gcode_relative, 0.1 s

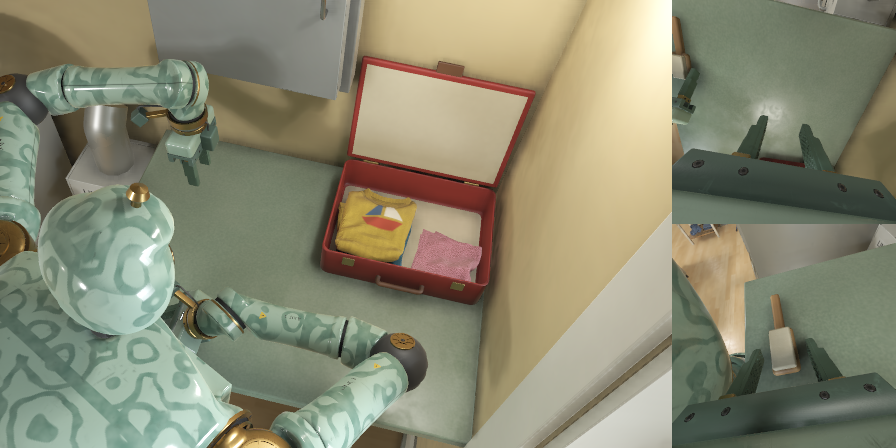R 226 126 22, -31 65 -69, 90 43 0, 59. L 467 235 191, 2 -5 -100, 92 39 0, 45. Base. Camera -27 -379 1114, 50 30 -81, 61 -79 8

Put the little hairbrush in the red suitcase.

T1 G91 G1 X-2.2 Y3.8 Z-1.2
